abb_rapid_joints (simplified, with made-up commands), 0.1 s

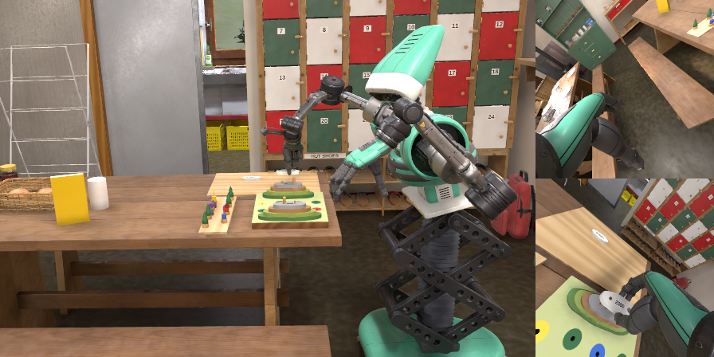R joints 132 40 -119 109 92 -108 155, 484 -230 130, 0 0 -100, -8 -100 0, 26, tips 15 25 124, 23 67 125, 7 67 125, -10 43 56, -22 42 51. L joints -26 71 85 105 88 -98 -4, 374 544 285, -1 0 -100, -100 0 1, 96, tips 15 12 123, 21 -106 124, 4 -106 125, -13 -107 122, -28 -104 102. Torso joints 152. Base. Camera 626 1753 693, -3 -96 -29, -100 4 -3
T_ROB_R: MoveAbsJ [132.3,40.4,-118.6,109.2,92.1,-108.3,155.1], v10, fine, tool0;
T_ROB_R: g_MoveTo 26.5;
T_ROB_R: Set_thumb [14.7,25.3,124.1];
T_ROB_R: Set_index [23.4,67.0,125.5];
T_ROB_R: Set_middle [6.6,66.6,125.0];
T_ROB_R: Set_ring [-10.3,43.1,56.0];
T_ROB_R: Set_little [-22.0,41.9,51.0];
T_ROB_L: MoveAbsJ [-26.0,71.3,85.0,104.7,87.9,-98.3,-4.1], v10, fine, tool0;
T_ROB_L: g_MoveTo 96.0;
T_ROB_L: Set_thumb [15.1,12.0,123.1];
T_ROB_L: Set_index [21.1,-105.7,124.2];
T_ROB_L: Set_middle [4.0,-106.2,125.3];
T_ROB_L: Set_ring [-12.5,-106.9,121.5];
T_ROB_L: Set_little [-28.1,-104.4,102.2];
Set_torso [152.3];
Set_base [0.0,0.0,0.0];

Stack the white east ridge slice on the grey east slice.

T_ROB_R: MoveAbsJ [132.1,40.5,-118.8,109.3,91.8,-108.1,155.2], v10, fine, tool0;
T_ROB_R: g_MoveTo 11.3;
T_ROB_R: Set_thumb [17.7,52.7,114.6];
T_ROB_R: Set_index [21.6,52.8,121.3];
T_ROB_R: Set_middle [5.9,53.6,120.0];
T_ROB_R: Set_ring [-10.8,42.7,55.5];
T_ROB_R: Set_little [-21.4,41.1,51.3];
